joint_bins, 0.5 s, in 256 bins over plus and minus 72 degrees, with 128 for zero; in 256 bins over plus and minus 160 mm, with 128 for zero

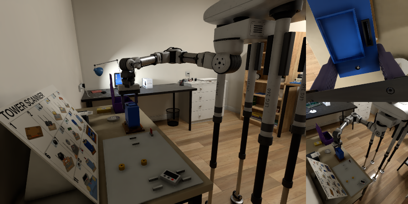R joints 77 98 -95 105 -84 83 120, 688 -213 931, 0 -1 -100, 100 -5 0, 58. Torso joints 668. Base. Camera 862 607 1160, -34 -91 -24, -93 36 -3

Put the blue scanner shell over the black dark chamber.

127 127 126 128 127 127 128 157 128 128 128 128
